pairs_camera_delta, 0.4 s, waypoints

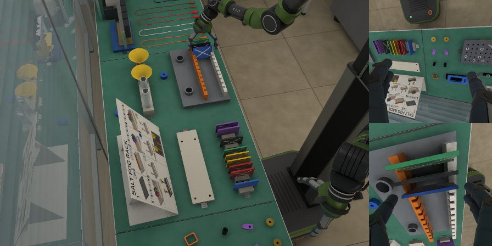R 92 -386 1704, 4 71 71, 99 -9 4, 117, tips 0 -68 146, 12 66 147, -12 67 147. L 356 235 960, -18 36 92, 5 93 -35, 126, tips 0 75 145, 12 -74 147, -12 -74 147. Base. Camera 1299, 0 -56 -83

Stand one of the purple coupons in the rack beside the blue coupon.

R: position x=-9 y=+21 z=-72 rotation rx=+6.9 ry=-11.1 rz=+10.0 grip=-1 thumb thumb_x=+0 thumb_y=+0 thumb_z=+0 index index_x=+0 index_y=+0 index_z=+0 middle middle_x=+0 middle_y=+0 middle_z=+0 | L: position x=+0 y=+0 z=+0 rotation rx=+0.1 ry=+0.0 rz=+0.0 | base forward=+0 left=+0 turn_left=+0.0
